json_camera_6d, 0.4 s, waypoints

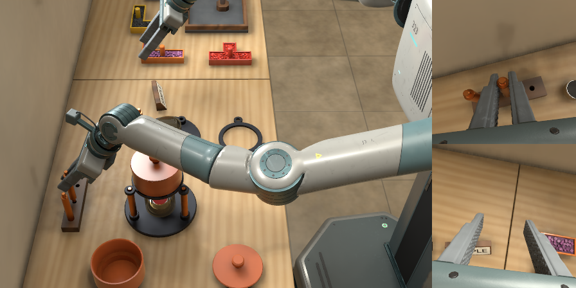R -202 -275 1591, -58 58 57, -5 -73 68, 64. L -350 89 1315, -60 50 62, 11 -72 69, 15. Base. Camera 1122, 1 -68 -73
{"right": {"position": [-0.202, -0.275, 1.591], "rotation": [-0.811, -0.368, -0.454, -0.050, -0.730, 0.682], "gripper": 0.064}, "left": {"position": [-0.350, 0.089, 1.315], "rotation": [-0.791, -0.479, -0.380, 0.107, -0.720, 0.685], "gripper": 0.015}, "base": [0.000, 0.000, 0.000]}

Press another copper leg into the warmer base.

{"right": {"position": [-0.202, -0.275, 1.591], "rotation": [-0.811, -0.368, -0.454, -0.050, -0.730, 0.682], "gripper": 0.064}, "left": {"position": [-0.302, 0.026, 1.294], "rotation": [-0.788, -0.496, -0.365, 0.139, -0.721, 0.679], "gripper": 0.000}, "base": [0.000, 0.000, 0.000]}
